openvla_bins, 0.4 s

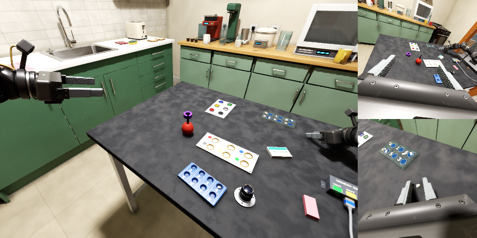R 579 68 671, -15 6 99, 98 -12 16, 28. L -246 -94 449, 81 -9 59, 57 41 -71, 110. Camera 466, 0 -81 -59

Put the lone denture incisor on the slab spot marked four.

128 128 128 128 128 128 22 128 128 128 128 128 128 255
